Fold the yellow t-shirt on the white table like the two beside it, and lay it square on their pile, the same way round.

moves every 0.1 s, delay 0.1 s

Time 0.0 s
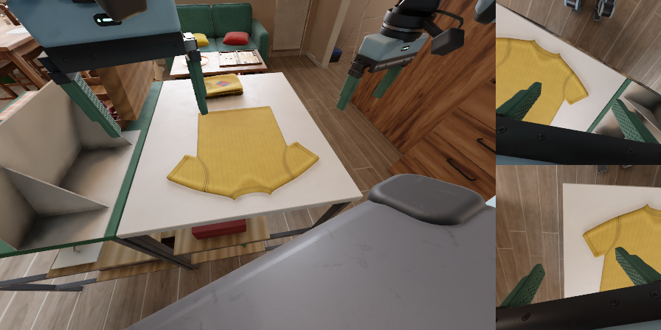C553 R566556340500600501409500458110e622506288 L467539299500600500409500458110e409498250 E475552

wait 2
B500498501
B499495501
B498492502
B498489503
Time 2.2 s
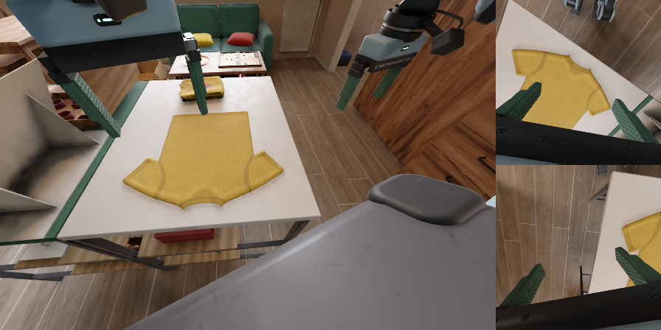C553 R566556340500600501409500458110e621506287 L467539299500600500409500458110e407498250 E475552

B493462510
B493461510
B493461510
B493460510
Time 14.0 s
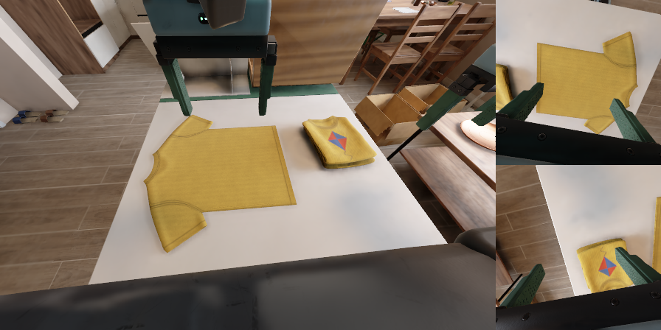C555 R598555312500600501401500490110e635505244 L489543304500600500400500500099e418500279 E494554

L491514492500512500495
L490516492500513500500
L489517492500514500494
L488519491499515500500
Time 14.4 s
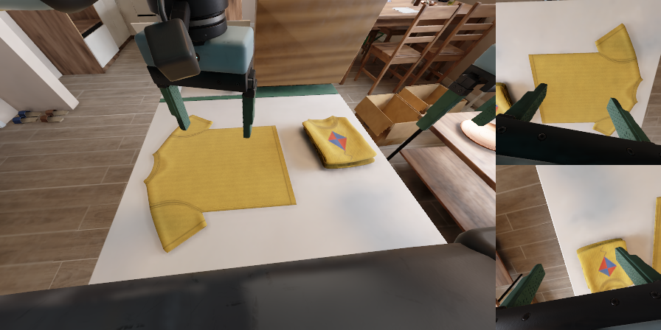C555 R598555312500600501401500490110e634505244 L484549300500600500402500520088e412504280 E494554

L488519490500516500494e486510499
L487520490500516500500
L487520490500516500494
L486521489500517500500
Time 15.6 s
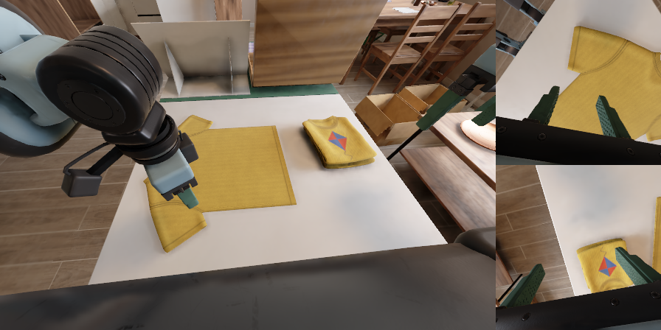C555 R598555312500600501401500490110e634505244 L467577286500600500445500583052e391522277 E494554

L487519491500516500495
L488519491500515500500
L489518491500514500496
L490516491500513500500
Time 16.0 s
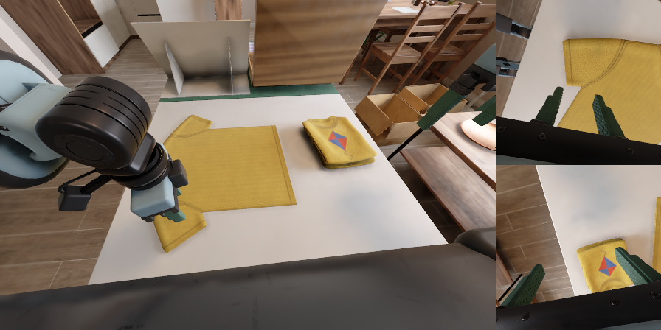C555 R598555312500600501401500490110e635505244 L461586282500600500466500594043e385529274 E494554

L491515492500512500496
L491514493500511500500
L491513494500510500497
L493512494500509500500
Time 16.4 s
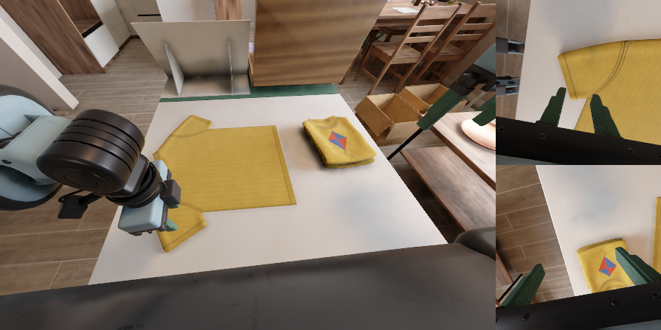C555 R598555312500600501401500490110e634505244 L457592279500600500482500598039e381534271 E494554

L494510495500508500500
L497505497500505500500
L499501499
hold
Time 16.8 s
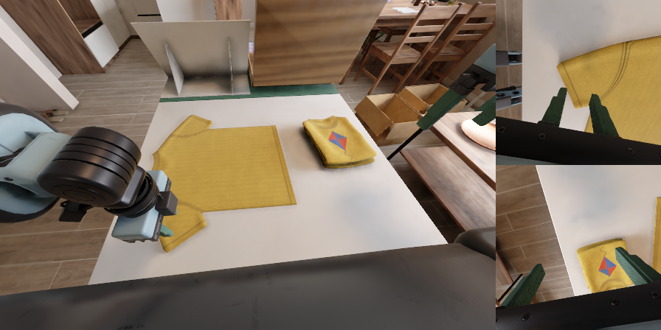C555 R598555312500600501401500490110e635505244 L455596277500600500494500600036e378536269 E494554

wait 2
R501501499
R503502498500500501500
R505503497
R507505497500501502500e505506494
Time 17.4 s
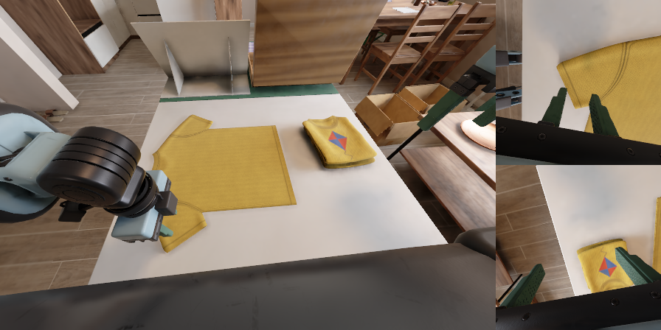C555 R598555312500600501401500490110e635506244 L455596277500600500493500600036e378536269 E494554

R509506496500501502500e506507492
R509508494500501503500e507511491
R509511493500500504500e508515491
R508513493500500504500e509518490
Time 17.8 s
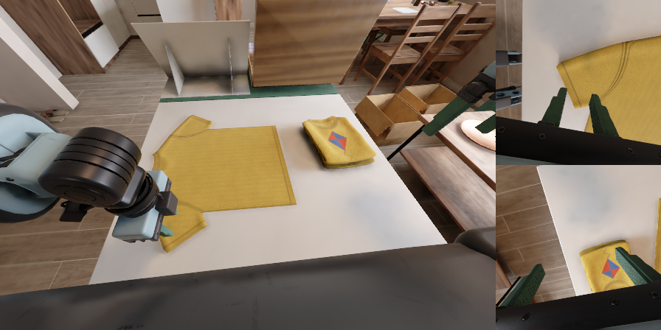C555 R602559310496600501400496491110e638510240 L455596277500600500493500600036e378537269 E494554

R507515493500499505500e509520491
R505517493500498506500e509523491
R502519494499498506500e508525494
R497521495499497506500e507528497
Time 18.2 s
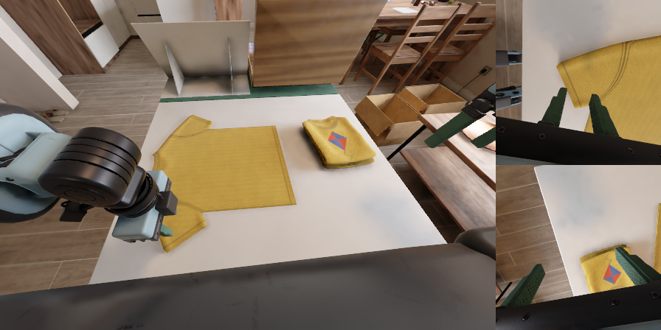C555 R605565307488599501401488489110e642519236 L455596277500600500493500600036e378537269 E494554

R493523496500495507500e506530498
R488524497500493508500e504532502
R482523498500491508500e502533507
R477523500500490507500e501535510
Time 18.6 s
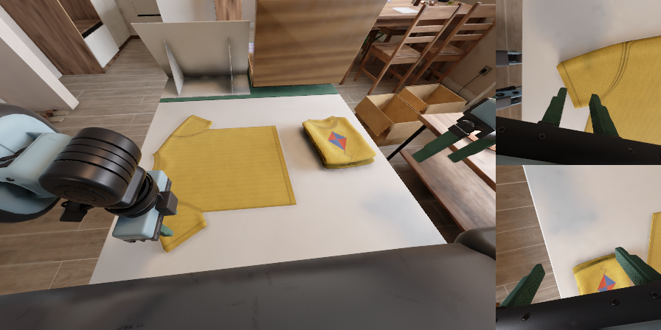C555 R603574305478598499404479484110e645533236 L455596277500600500493500600036e378537269 E494554

R471522501501489507500e498533513
R466519503501487507500e495531518
R462516504502485507500e492529523
R459513505503483506500e490526525
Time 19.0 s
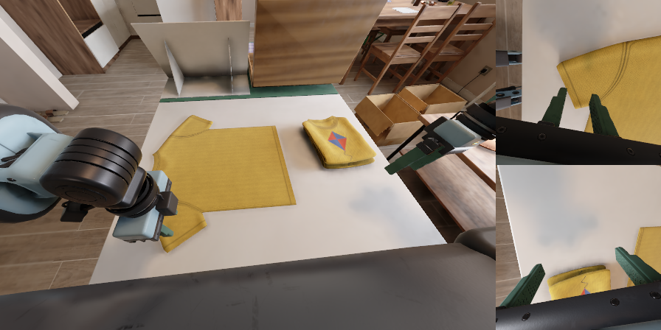C555 R590585306467594495412467466110e643548242 L455596277500600500493500600036e378537269 E494554

R456511503503482504500e487522529
R454507503504481503500e484516533
R453505502504480502500e482512535
R454503500505480501500e480509535
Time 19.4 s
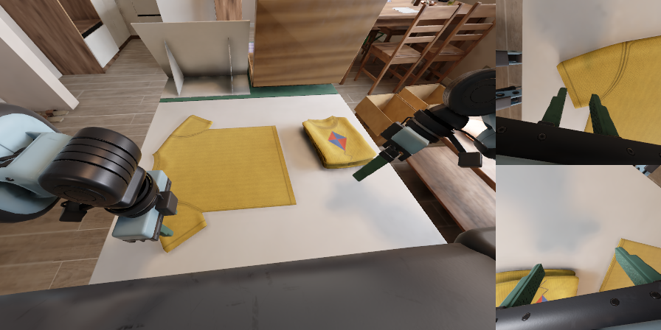C555 R571590308463592489428464441110e638557255 L455596277500600500493500600036e378537269 E494554

R457500499505480500500e479504534
R459498497506480499500e478499533
R461498496506480497500e478496532
R465498496506481496500e477491531
